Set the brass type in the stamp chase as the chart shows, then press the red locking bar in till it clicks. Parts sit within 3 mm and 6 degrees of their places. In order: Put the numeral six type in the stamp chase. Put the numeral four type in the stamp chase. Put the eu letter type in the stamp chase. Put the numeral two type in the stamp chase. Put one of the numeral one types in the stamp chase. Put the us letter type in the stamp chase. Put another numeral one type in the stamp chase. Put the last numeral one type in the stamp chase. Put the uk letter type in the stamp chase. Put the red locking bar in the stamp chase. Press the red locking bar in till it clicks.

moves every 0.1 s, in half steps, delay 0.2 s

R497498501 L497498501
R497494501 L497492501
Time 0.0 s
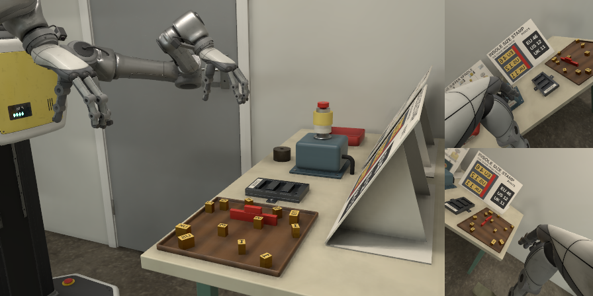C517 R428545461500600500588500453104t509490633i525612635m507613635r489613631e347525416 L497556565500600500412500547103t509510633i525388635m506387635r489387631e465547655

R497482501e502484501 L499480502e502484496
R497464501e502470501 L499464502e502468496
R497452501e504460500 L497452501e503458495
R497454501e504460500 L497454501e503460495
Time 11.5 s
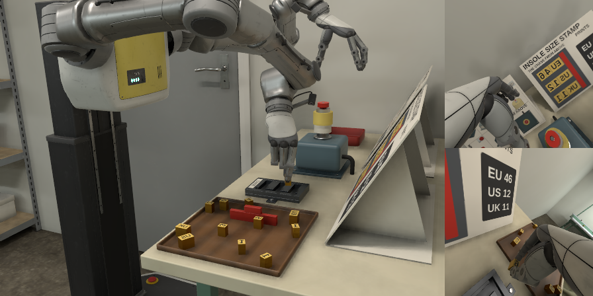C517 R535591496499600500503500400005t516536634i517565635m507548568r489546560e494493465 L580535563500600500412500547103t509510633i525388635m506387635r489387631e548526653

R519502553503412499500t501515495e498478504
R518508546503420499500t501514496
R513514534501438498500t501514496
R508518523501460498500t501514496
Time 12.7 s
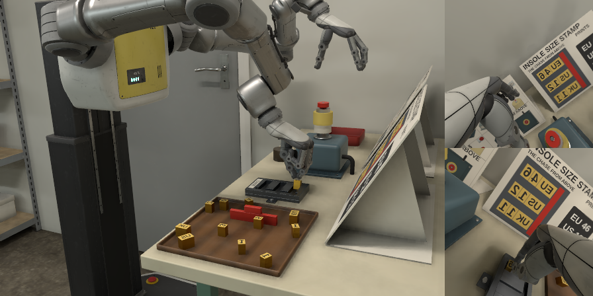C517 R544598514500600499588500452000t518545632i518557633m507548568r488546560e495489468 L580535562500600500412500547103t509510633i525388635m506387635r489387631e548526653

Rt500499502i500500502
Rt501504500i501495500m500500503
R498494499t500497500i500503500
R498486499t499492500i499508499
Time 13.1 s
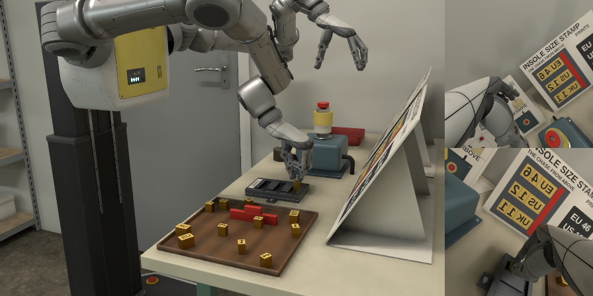C517 R544598514500600500588500452000t517541635i517560636m507547579r489543570e495490468 L580535563500600500412500547103t509510633i525388635m506387635r489387631e548526653

R496476498t498489500i498512499
R496466498t499490500i499511500
R497460501
R497458501
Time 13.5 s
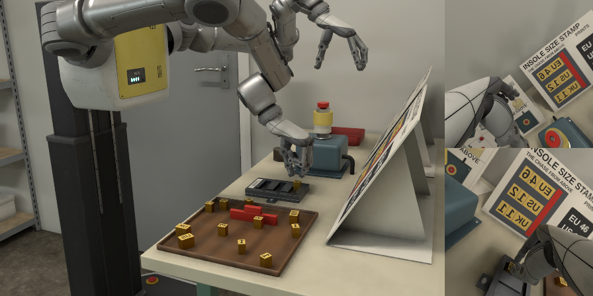C517 R544596514500600500588500452004t516536634i517565635m507547580r489543571e495487467 L580535562500600500412500547103t509510633i525388635m506387635r489387631e548526653

R498460499
R498470499
R498482499
R496492498
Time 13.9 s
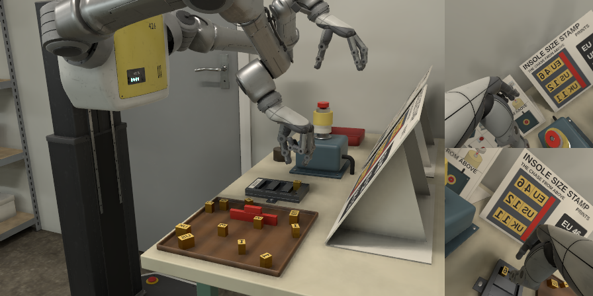C517 R544587514500600500588500452014t515530634i517572636m507547580r489543571e493481466 L580535563500600500412500547103t509510633i525388635m506387635r489387631e548526653

hold
hold
R498506499i499500500
R497514501
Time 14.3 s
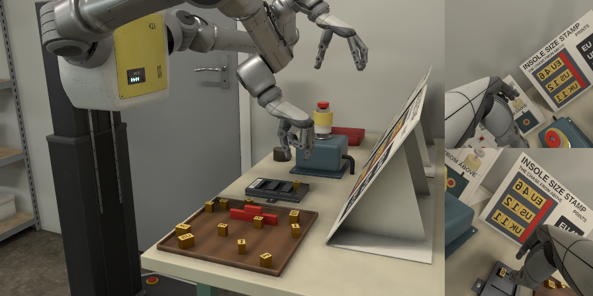C517 R544585514500600500588500452014t515530634i517572636m507547580r489543571e492479466 L580535562500600500412500547103t509510633i525388635m506387635r489387631e548526653

R497524501
R498532499
R498538499
R497542501
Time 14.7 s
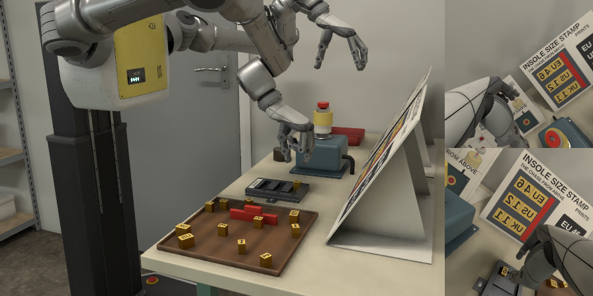C517 R544588514500600500588500452014t515529634i516572636m507547580r489543571e493482466 L580535563500600500412500547103t509510633i525388635m506387635r489387631e548526653

R497540501
R497536501
R498528499
R496518498
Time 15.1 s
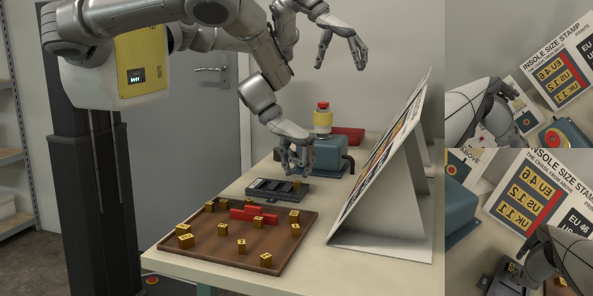C517 R544597515500600500588500452014t515529634i516572636m507547580r489543571e495489468 L580535562500600500412500547103t509510633i525388635m506387635r489387631e548526653

hold
R497500501
hold
Rt501504500i501495500
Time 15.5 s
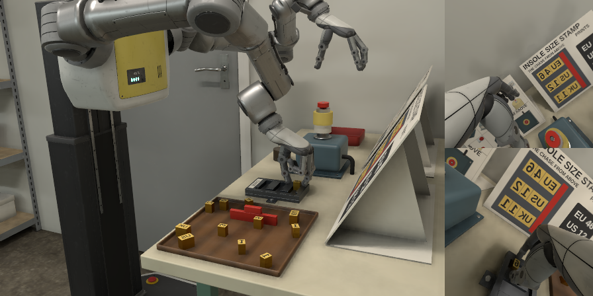C517 R544602514500600500588500452014t515529634i516572636m507547580r489543571e496493468 L580535562500600500412500547103t509510633i525388635m506387635r489387631e548526653

Rt501505500i501494500
Rt501505500i501493500
Rt501505500i501493500
Rt501504500i500498499
